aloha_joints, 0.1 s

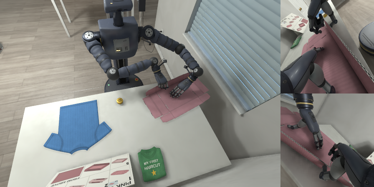R joints 75 -16 -88 84 26 -87 81, 472 251 828, 21 6 -98, 93 29 22, 25, tips 21 19 106, 16 74 108, 6 43 74, -10 40 66, -22 39 60. L joints 38 62 -28 81 100 -83 -68, 510 397 776, 1 0 -100, -29 96 -1, 96, tips 15 37 105, 27 -134 107, 7 -144 108, -17 -141 101, -36 -122 88. Torso joints 552. Base. Camera 987 -128 1677, -50 18 -85, 27 96 5
[0.657, 1.075, -0.496, 1.408, 1.753, -1.457, -1.189, 1.00, 0.015, 0.037, 0.105, 0.027, -0.134, 0.107, 0.007, -0.144, 0.108, -0.017, -0.141, 0.101, -0.036, -0.122, 0.088, 1.313, -0.284, -1.531, 1.463, 0.460, -1.522, 1.416, 0.26, 0.021, 0.019, 0.106, 0.016, 0.074, 0.108, 0.006, 0.043, 0.074, -0.010, 0.040, 0.066, -0.022, 0.039, 0.060, 0.552, 0.000, 0.000, 0.000]

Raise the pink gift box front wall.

[0.657, 1.061, -0.519, 1.391, 1.728, -1.468, -1.204, 1.00, 0.015, 0.036, 0.106, 0.028, -0.129, 0.111, 0.010, -0.132, 0.116, -0.017, -0.141, 0.101, -0.037, -0.122, 0.087, 1.314, -0.290, -1.528, 1.442, 0.463, -1.509, 1.406, 0.25, 0.021, 0.019, 0.106, 0.016, 0.074, 0.108, 0.006, 0.043, 0.074, -0.010, 0.040, 0.066, -0.021, 0.039, 0.060, 0.552, 0.000, 0.000, 0.000]
